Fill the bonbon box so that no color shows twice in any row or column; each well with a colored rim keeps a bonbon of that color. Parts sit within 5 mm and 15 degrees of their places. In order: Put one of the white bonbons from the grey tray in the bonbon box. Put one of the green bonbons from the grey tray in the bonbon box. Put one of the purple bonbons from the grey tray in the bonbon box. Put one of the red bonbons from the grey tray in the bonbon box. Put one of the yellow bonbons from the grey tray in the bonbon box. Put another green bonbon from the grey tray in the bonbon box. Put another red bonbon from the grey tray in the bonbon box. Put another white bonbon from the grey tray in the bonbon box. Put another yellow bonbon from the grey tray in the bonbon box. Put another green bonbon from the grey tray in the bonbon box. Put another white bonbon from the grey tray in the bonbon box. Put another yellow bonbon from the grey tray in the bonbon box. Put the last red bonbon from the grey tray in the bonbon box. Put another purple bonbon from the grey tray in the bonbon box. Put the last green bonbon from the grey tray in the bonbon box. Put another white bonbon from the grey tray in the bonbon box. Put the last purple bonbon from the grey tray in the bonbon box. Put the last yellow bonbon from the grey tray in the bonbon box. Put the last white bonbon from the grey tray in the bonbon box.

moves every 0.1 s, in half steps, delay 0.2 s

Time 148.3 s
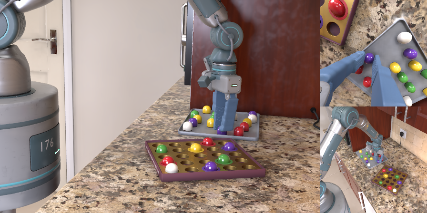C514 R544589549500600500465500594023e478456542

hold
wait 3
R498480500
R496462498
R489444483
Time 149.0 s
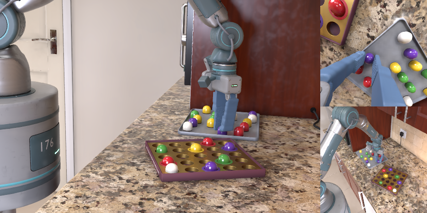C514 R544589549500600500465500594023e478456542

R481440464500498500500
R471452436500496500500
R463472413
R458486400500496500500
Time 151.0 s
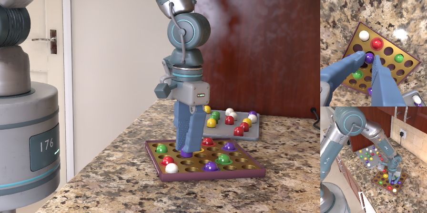C514 R516583485500600500457500590023e462442507

hold
R500498502
R500498504
hold
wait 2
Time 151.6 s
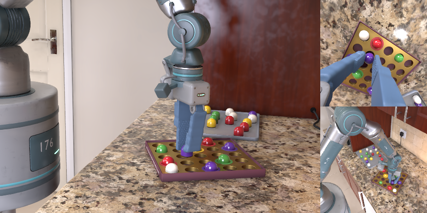C514 R516583486500600500457500590023e462442507

R500508500
R502520500
R502524502
R498522502
R496514502
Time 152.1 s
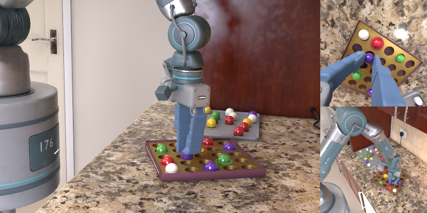C514 R516585486500600500457500590023e463444507

R498506500500500500507
hold
R498498502
hold
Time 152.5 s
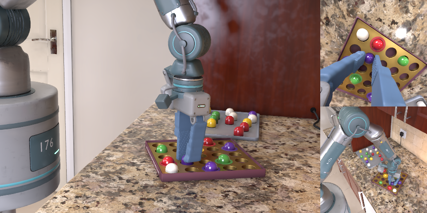C514 R516588486500600500457500590023e465446506

R498498502
hold
hold
R498480500
R500460504
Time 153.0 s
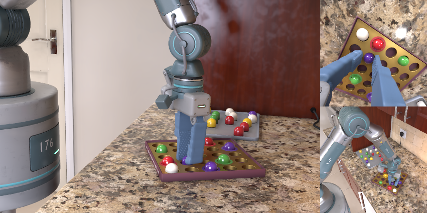C514 R516589486500600500457500590030e465446506

R510446523500498500500
R523444546
R539458569500498500500
R547474588500496500497
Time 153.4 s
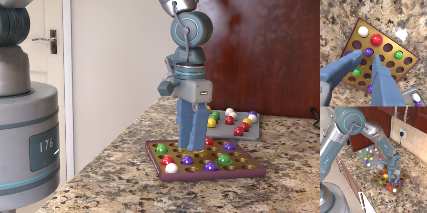C514 R518580489500600500456500590030e462442508

R553488596
R553494598500496500500
R553498596
R553498594
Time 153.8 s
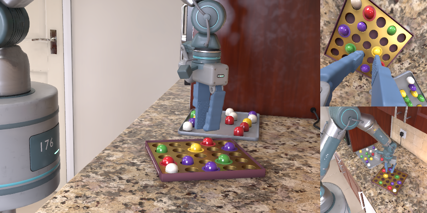C514 R529576507500600500455500589027e464441518

R553498594502496498500
R553498596
R553498596502496500500
R553498594
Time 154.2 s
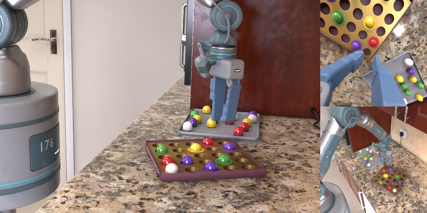C514 R542576530500600500452500588027e471447531

R553502594502498498500
R551504590500496498500
R544510580
R535518563502498498500
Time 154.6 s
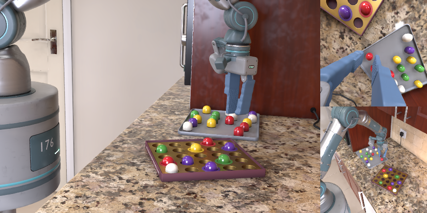C514 R553576548499600500451500587027e476453539

R521524538
R507526517
R500516504
hold
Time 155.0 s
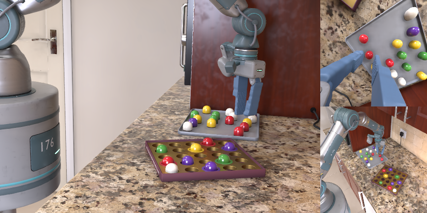C514 R560581560500600500449500586027e482462547

hold
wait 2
R496496496
hold
hold
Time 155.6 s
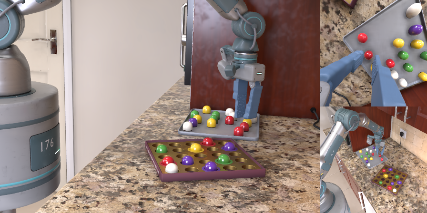C514 R560583560500600500449500586027e483463547

hold
R500510498
R504524500
R502528500
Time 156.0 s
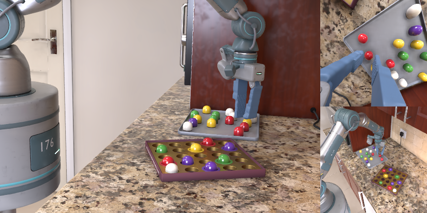C514 R560582560500600500449500586027e482463547

R500522500
R498514498
R498506496
R498500496
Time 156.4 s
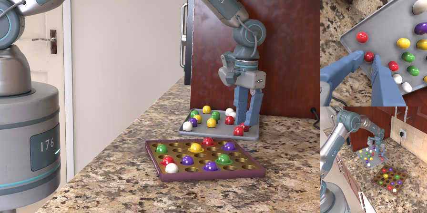C514 R561588560500600500449500586027e485467547

hold
hold
R498498498500500500497
hold
hold
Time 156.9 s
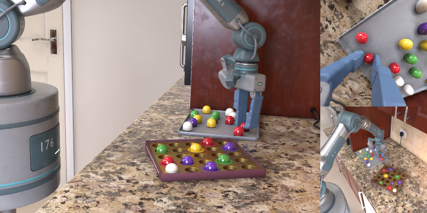C514 R561589560500600500449500586027e485467547

hold
hold
hold
R498496500
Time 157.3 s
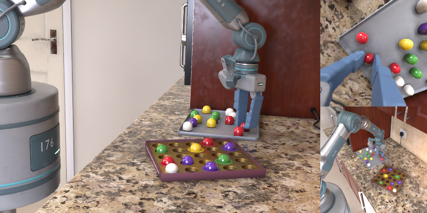C514 R561590560500600500449500586025e485468547

hold
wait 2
R496478498
R494458496
R483442485
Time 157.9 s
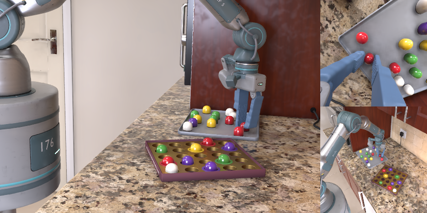C514 R561589560500600500449500586024e485468547

R468440467
R450452444
R433470427
R424486418
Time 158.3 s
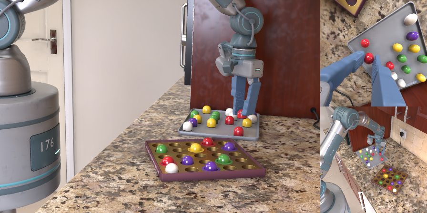C514 R557578555501600500449500586024e480459545

R424492416
R424496416
R424498418
R422498418
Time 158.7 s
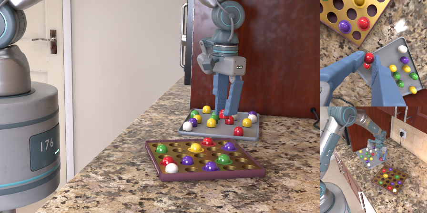C514 R541576538501600501449500586024e472448536

R424498416
R424500416
R426504420
R435512431
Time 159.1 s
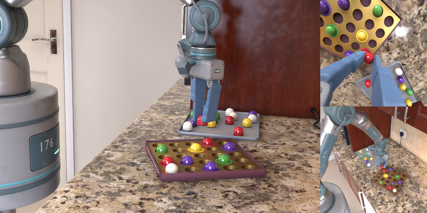C514 R523576518501600501449500586024e461439525

R448518444
R469526465
R485528485
R494518496
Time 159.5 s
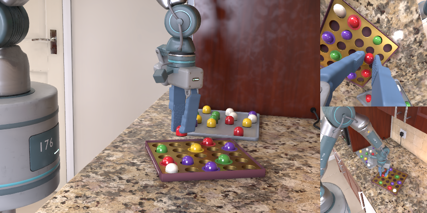C514 R513579507500600501449500586024e458437519

hold
hold
hold
hold
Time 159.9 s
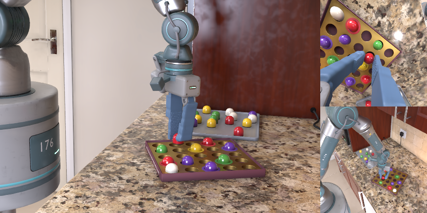C514 R512583506500600500449500586024e460439518

hold
R498498502
R500498504
hold
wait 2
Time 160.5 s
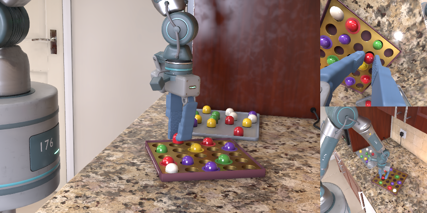C514 R512583506500600500449500586024e460439518

R500508502
R502520502
R502524502
R498520500
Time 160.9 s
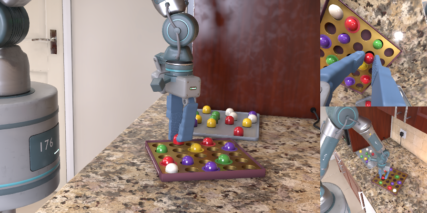C514 R513585507500600500449500586024e462440518

R496512500
R496506500500500500505
R500502502
hold
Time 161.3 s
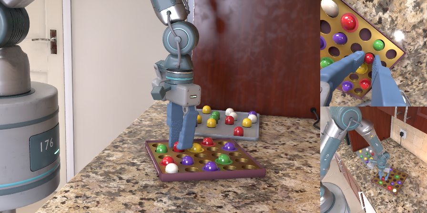C514 R513588506500600500449500586024e464442517

R498498500
hold
hold
hold
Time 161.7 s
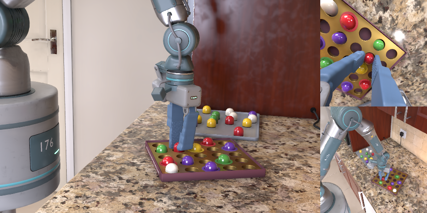C514 R513589507500600500449500586025e465442517

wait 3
R498478500
R500458504500498500500
R508444527500494498500
R518444554500492500500
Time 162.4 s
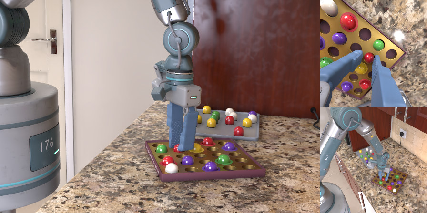C514 R513587507500600500449500586029e464442518

R530458581500490500500
R537478597500488500497
R540490605500488500500
R538496607500488500500
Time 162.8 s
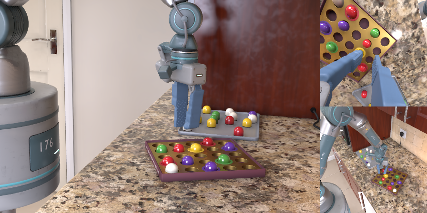C514 R517577517500600500445500583029e459437524

R538498607502486500500
R538498605502486500500
R538500605502488500500
R538504603502488498500
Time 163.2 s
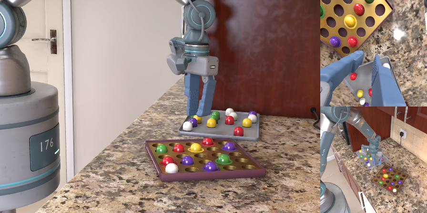C514 R526576539500600499437500578026e463440536

R533512591502490498500
R526520574502490498500
R517526545
R506526521
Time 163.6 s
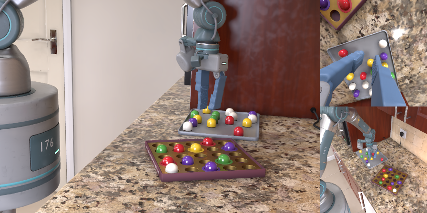C514 R534577561500600499431500572026e468445547

R500516504
hold
hold
hold
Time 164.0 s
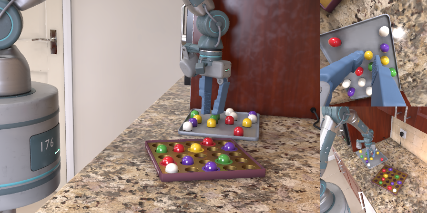C514 R537583568500600500429500570026e471450551

hold
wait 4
R500508498
R504520500
R502526500
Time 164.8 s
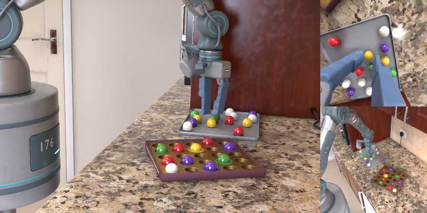C514 R537583568500600500429500570026e471450551

R500522500
R498514498
R500506496
R500500496500500500500
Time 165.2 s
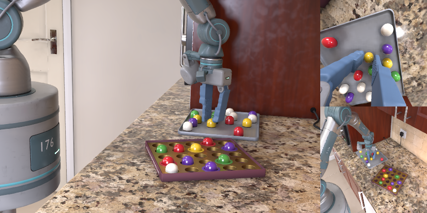C514 R538588568500600500429500570026e474453552

hold
hold
R496496500500500500497
hold
